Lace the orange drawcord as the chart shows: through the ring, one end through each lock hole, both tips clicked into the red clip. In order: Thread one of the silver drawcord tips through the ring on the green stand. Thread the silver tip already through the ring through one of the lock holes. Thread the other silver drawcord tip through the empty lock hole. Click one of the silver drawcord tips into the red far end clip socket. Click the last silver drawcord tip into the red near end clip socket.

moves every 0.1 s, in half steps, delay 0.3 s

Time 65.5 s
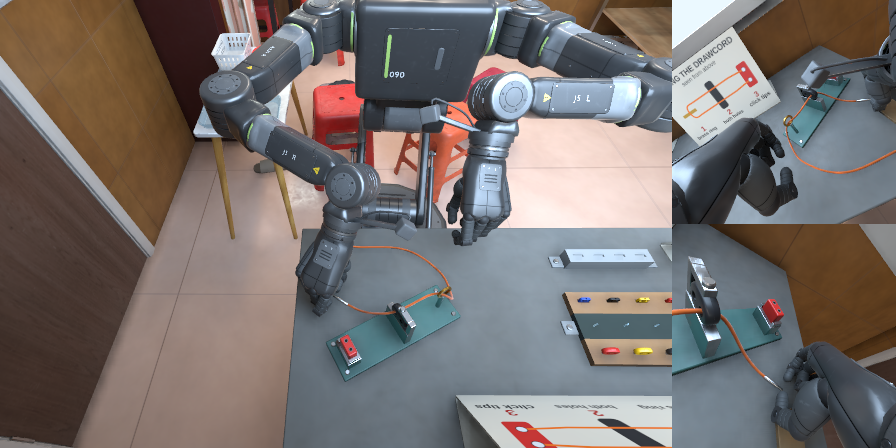C553 R491651320500600500450500413006t517532606i518562608m506544572r490540562l478539557e444599395 L545627340486599500500500600006t518468607i518438608m506456574r490460566l478461560e630588380

R487456489487478489500e463486524 L417514519496500500500
R485468485484470486500 L394520522495500498500
R488474481481468485500 L391518521e397502475
R491480482481470485500 L394518522495500498500e391500482
R492478481481470485500 L397518520e395504489
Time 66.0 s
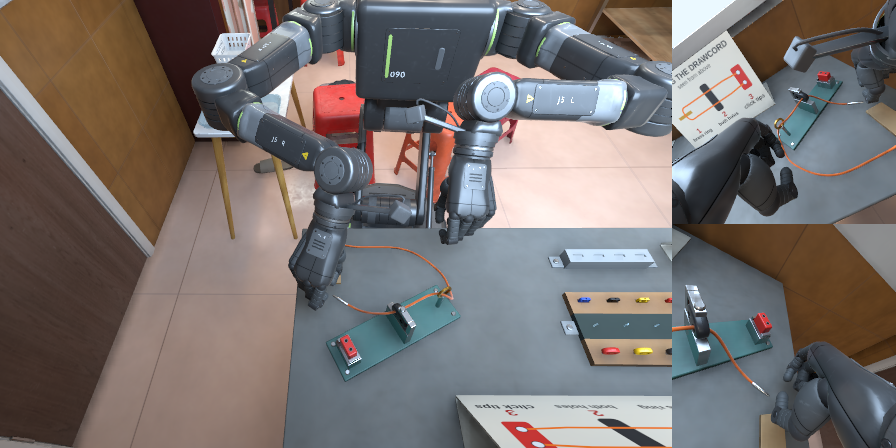C553 R490643319504600496456498410006t517532606i518563608m506543574r490540565l479539559e440596398 L537629341486599499500501600006t518468607i518438608m506456574r490460566l478461560e622588377

R493478483481468485500 L404522519496500500500e401510496
R491478482481468485500 L417524514
R492480481483470484500 L435526509
R492480481483470484500 L446528504498500501500
R492480481482470487500 L454528502
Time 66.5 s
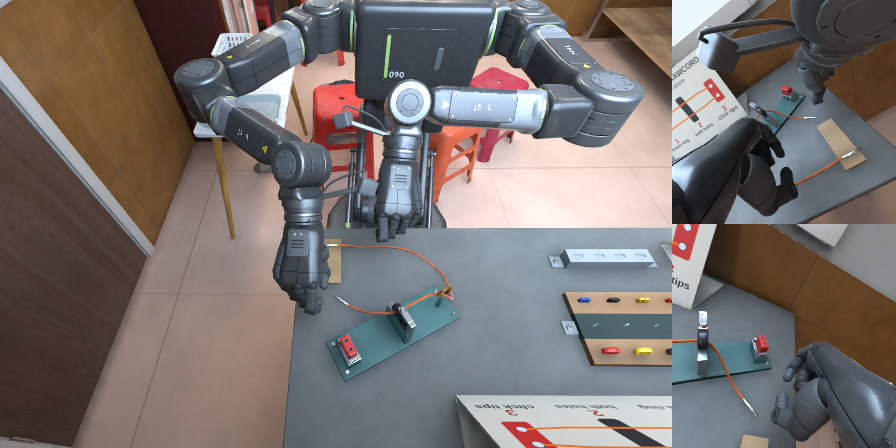C553 R488638313519597484481487403006t517532606i518563608m506543574r490540566l479539559e431598405 L511634345488599496500504600006t518468607i518438608m506456574r490460566l478461560e597589373

R492478481481470485500 L461526503
R492478480481470485500 L477516503
R492480481484472486500
R496486488489482492500
R501494497494492497500
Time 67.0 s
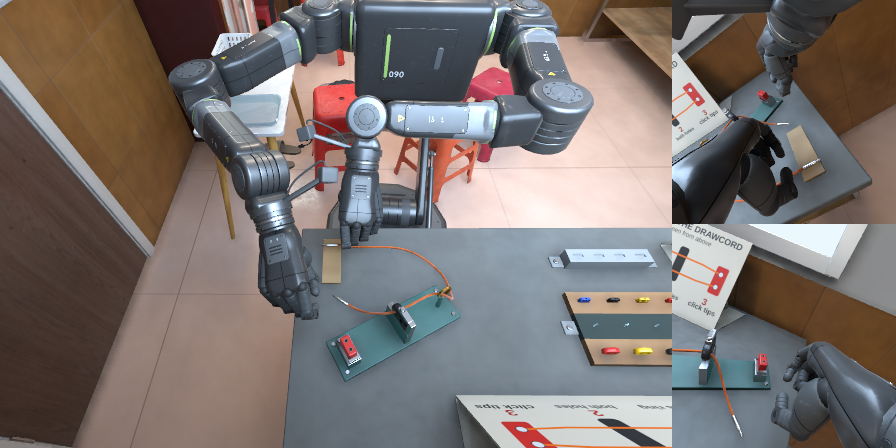C553 R486633308535591477504474404006t517532606i518563608m506543574r490540566l479539559e426601410 L497641346488599495500505600006t518468607i518438608m506456574r490460566l478461560e583594374

L503496501
hold
hold
hold
hold
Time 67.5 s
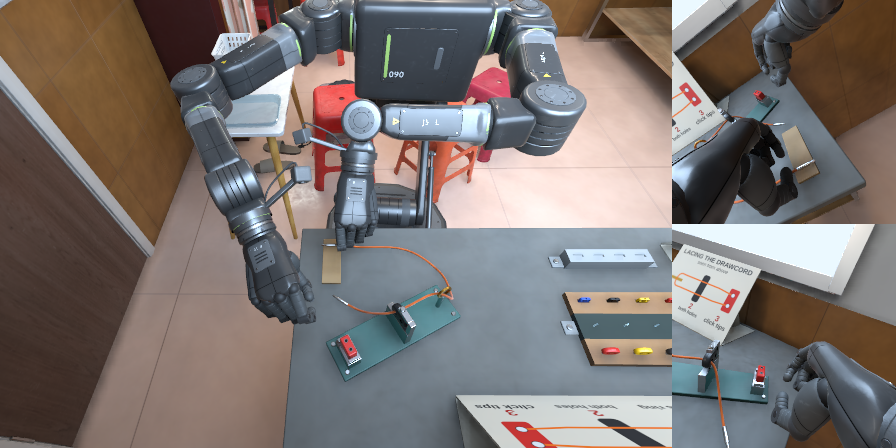C553 R485630305544586475514465407006t517532606i518563608m506543574r490540566l479539559e426604410 L496642346488599495500505600006t518468607i518438608m506456574r490460566l478461560e582594374

R505498502
hold
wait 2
L500510500
L496524500
L494532501e488514502
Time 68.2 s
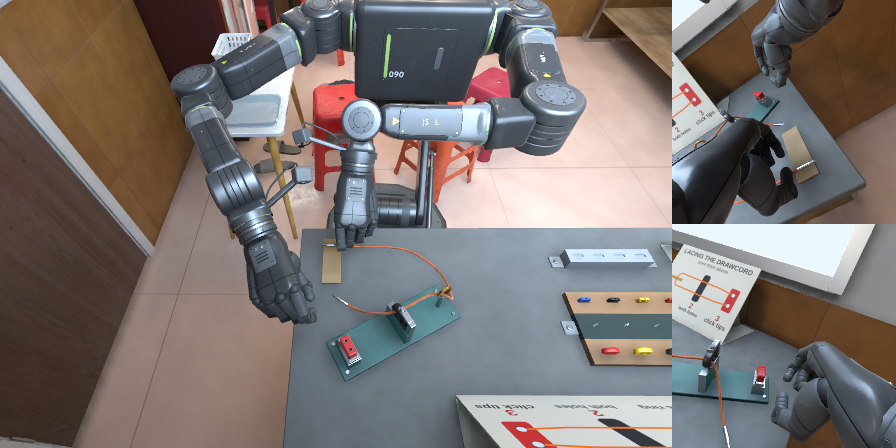C553 R485631305544586475514465407006t517532606i518563608m506543574r490540566l479539559e426604410 L496642346488599495500505600006t518468607i518438608m506456574r490460566l478461560e582594374

L495530503e492510502
L498524501
L501518502
L503510501
hold
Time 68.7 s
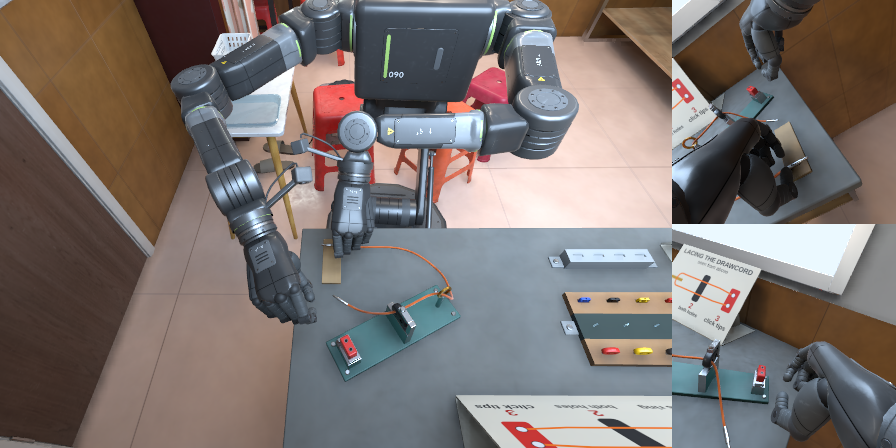C553 R485631305544586475514465407006t517532606i518563608m506543574r490540566l479539559e426604410 L494649346488599495500505600006t518468607i518438608m506456574r490460566l478461560e580597375

hold
Lt499499500i500503500
Lt499496500i500505500
hold
Li501505500
Lt500498500i501505500
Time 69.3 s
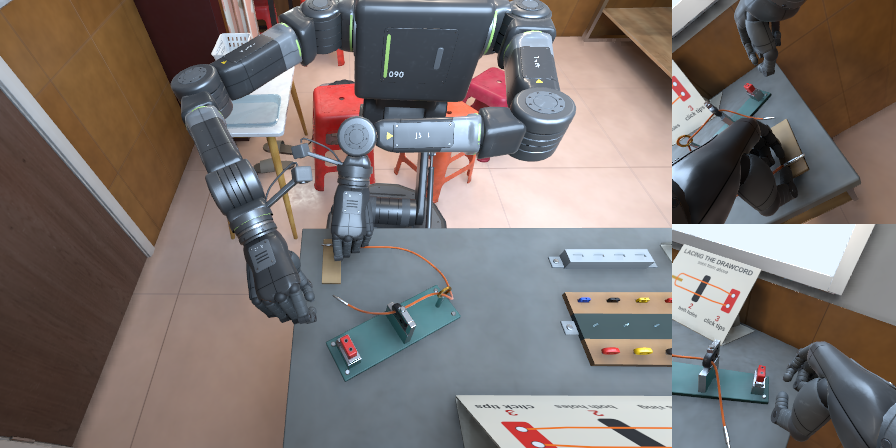C553 R485630305544586475514465407006t517532606i518563608m506543574r490540566l479539559e426604410 L494650346488599495500505600005t518467606i518439608m506456574r490460566l478461560e580598375

Li500505500
Lt500498500i500505500
Lt500498501
Lt500501500i500501499
Lt501497498i501504497m500500499r500500499l500500499
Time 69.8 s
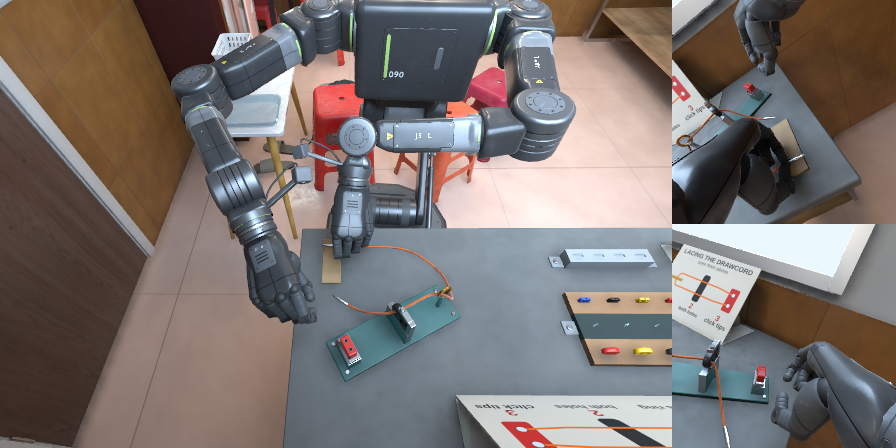C553 R485631305544586475514465407006t517532606i518563608m506543574r490540566l479539559e426604410 L494650346488599495500505600000t517463606i519446608m506456574r490460566l478461560e580598375

L502496504t501496498i501505497m500500497r500500497l501500497
L504474503
L509448504m500500497r500500497
L534430509498498501500t500496498i501505498m500500497r500500497l500499498
L562424515497496499500m500500497l500500498
L584424519496494500500t500497498i500503498m500500497r500500497l500499498e571456492
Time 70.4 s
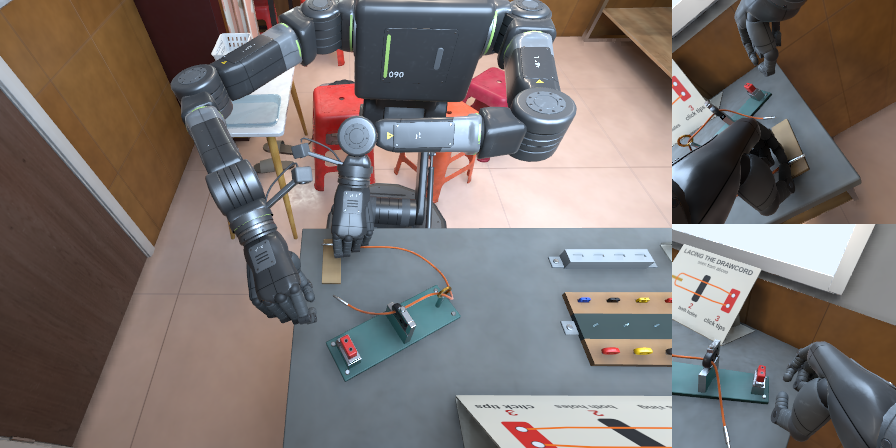C553 R485631305544586475514465407006t517532606i518563608m506543574r490540566l479539559e426604410 L494649346488599495500505600000t518463606i519448608m506456571r490460564l479461557e580597375

L594426521496494500500t501496498i501504497m500500497r500499498l500499498e580454497
L598426523497494499500t501495498i501505497r500499498e584458501
L600426522497494499500m500500497r500499498l500499498e584462506
L600428518497492499500t501494497i501506497m500499498r500499498e584464510
L601428508496492500500i501506496m500499498l500499498e587468515
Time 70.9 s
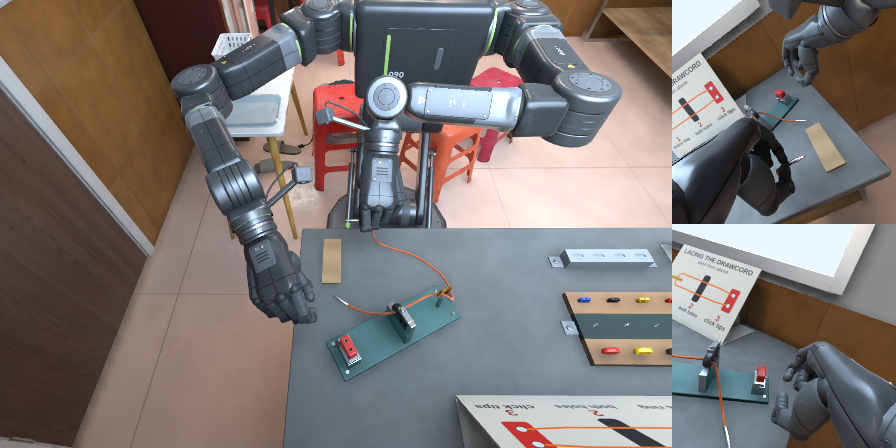C553 R485630305544586475514465407006t517532606i518563608m506543574r490540566l479539559e426604410 L511630350488599491496509600000t518463606i519448608m507456566r490460560l479460554e598586373

L601430495493492499500t501493496r500499498e584468522
L600432484492492497500m500500499e581472525
L599436473492490497500r499499499e580478528
L599434469492490497500t500495497i501505497m500500499r499499499e580480532
L597438465490490498500t500496498i501503498m500500501r500499500e578482536
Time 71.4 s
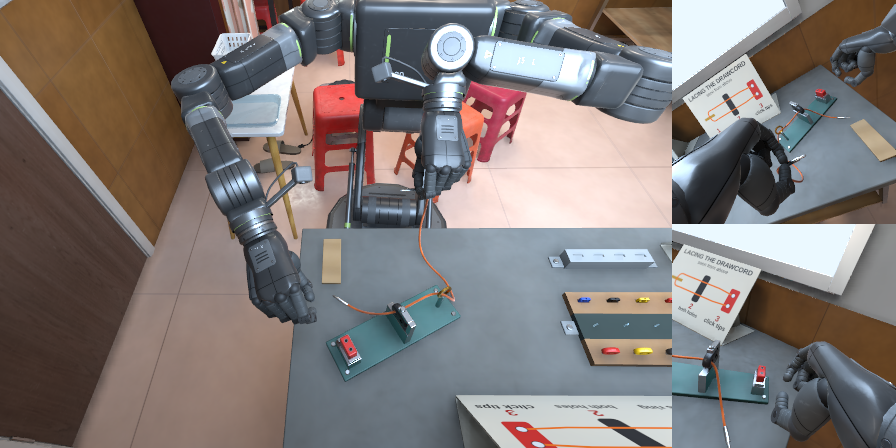C553 R485630305544586475514465407006t517532606i518563608m506543574r490540566l479539559e426604410 L533615352488598487490512599000t518463606i519448608m507455564r490458557l478459552e615579376

L599434464490490498500m500500502r500500501l501500501
L598440462490488498500m500501503r500501502l501501502
L591446454492488497500r500501502
L566472432495488498500
L537504411500488500500
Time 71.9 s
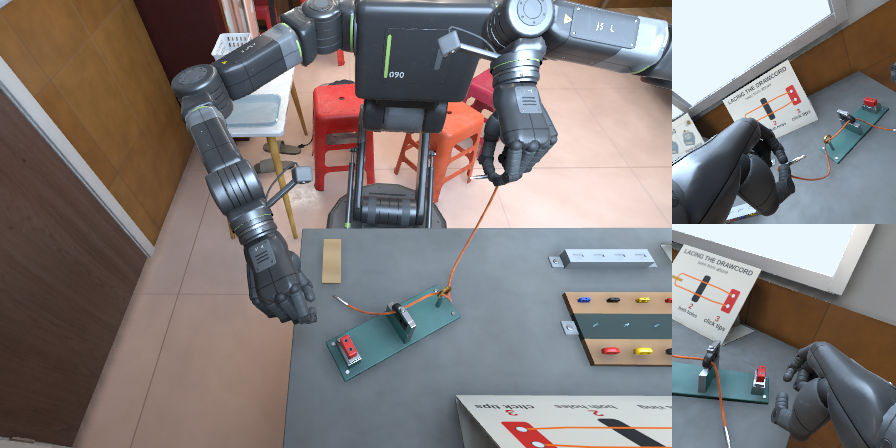C553 R485631305544586475514465407006t517532606i518563608m506543574r490540566l479539559e426604410 L559598342492597478482521596000t518463606i520448608m507455564r490458557l478459552e637574386

L509536396504488503500i500504498e475520479
L488550396505490502500t500495498e457518470
L476558402505492502500i501505497m500499499r500499499l500499499
R504496503 L469562410508492503500t501494497i501506497m500499498r500499498
R518498500496496505500 L458566429509490504500t501493496i501507496l500499498
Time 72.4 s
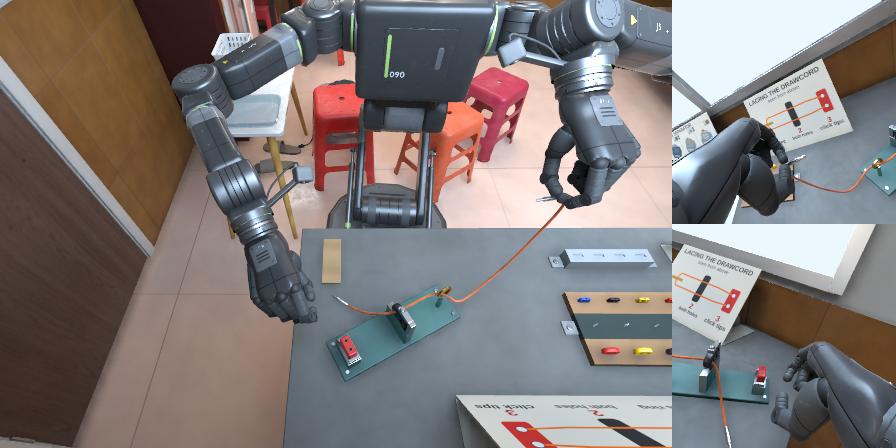C553 R485630305544586475514465407006t517532606i518563608m506543574r490540566l479539559e426604410 L571596325494597476473522594000t517463606i519448608m507456566r490458559l479459553e639576387

R535500493491492509500 L445568447509490504500m500500498
R545504490489490510500 L436570464509490504500r499499499
R545504490489490510500e522498477 L432568474512492505500e422524476
R545504492488490511500 L431564489512492505500
R545500490488492511500 L433556501509492504500t501493497r500500499
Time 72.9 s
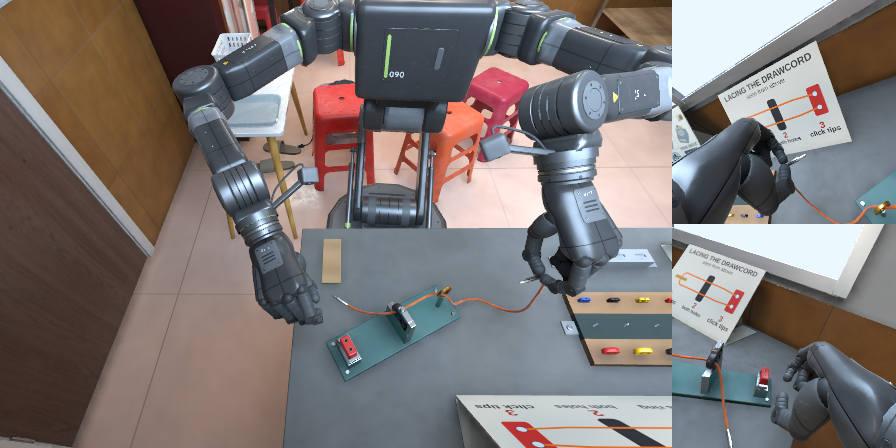C553 R489631304542587473519463409006t517532606i518563608m506543574r490540566l479539559e429604408 L561613304493598484465512593000t517463607i519448608m507455564r490458557l478458551e620584377

R546502489488492511500 L437548517507492505500t501494497i501505497
R546502489489490510500 L442538523506492503500t501496498i501504498
R547504491489490510500 L448532525506494503500m500500502r500501502l500501501
R547502491488490511500 L455528521504494503500l501501502
R546504489488490511500 L464524517m500500503r500501503
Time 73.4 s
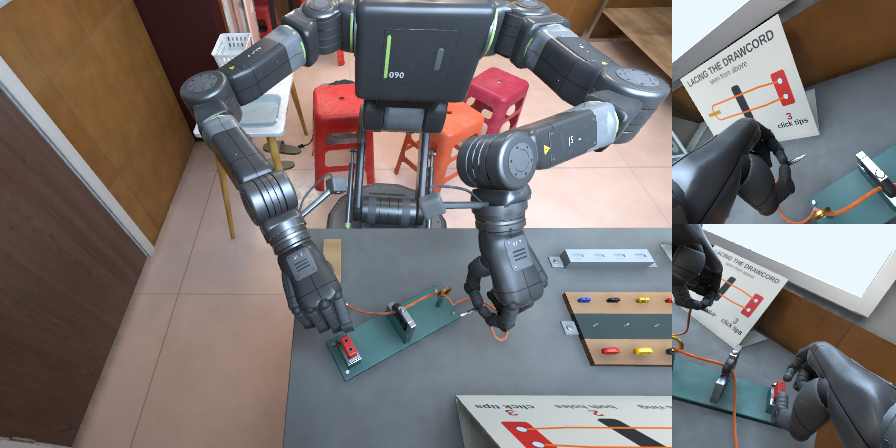C553 R500632301537587468529456415006t517532606i518563608m506543574r490540566l479539559e434604403 L544628303490599493458503591000t517463607i519449608m507455563r490457556l478458551e604589373

R545502490489492510500 L470520511500496500500
R529502496493494508500 L475518509500496500500e468504499
L477518508500496500500
R501498502498500501500 L483510507
hold
